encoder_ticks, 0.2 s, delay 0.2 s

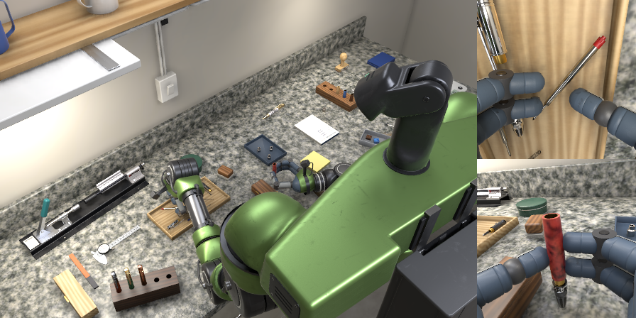R joints 23 4 81 88 -90 -3, 614 -215 61, 89 46 -5, 46 -89 0, 9, tips 0 -13 129, 12 13 130, -12 13 131. L joints -12 27 76 -9 -64 -165, 686 103 12, 0 0 -100, 100 2 0, 19, tips 0 19 130, 12 -18 131, -12 -18 131. Torso joints 683. Base. Camera -263 502 1206, 60 -40 -70, -56 -83 -1
2314,2088,2971,3048,1019,2008,9,0,-13,129,12,13,130,-12,13,131,1906,2354,2913,1942,1321,166,19,0,19,130,12,-18,131,-12,-18,131,683,0,0,2048

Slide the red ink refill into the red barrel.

2314,2088,2971,3047,1019,2008,0,0,-9,127,12,9,129,-12,9,128,1906,2353,2899,1940,1336,168,19,0,19,129,12,-18,131,-12,-18,131,683,0,0,2048
